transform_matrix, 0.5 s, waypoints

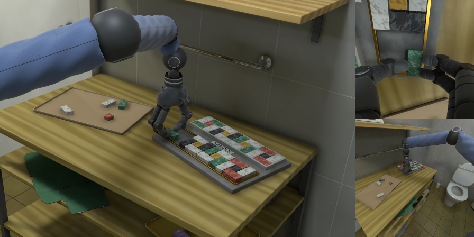R 927 -361 37, -1 0 -100, -98 18 1, 20, tips 0 -22 159, 15 20 160, -15 20 160. Base. Camera -149 -1284 793, 69 57 -44, 66 -75 5
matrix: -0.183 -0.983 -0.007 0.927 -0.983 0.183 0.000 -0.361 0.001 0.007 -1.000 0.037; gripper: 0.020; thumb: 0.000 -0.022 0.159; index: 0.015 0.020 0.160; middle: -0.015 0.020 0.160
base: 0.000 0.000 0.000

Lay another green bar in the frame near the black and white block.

matrix: -0.183 -0.983 -0.006 0.928 -0.983 0.183 0.000 -0.361 0.001 0.006 -1.000 0.032; gripper: 0.024; thumb: 0.000 -0.025 0.159; index: 0.015 0.022 0.160; middle: -0.015 0.022 0.160
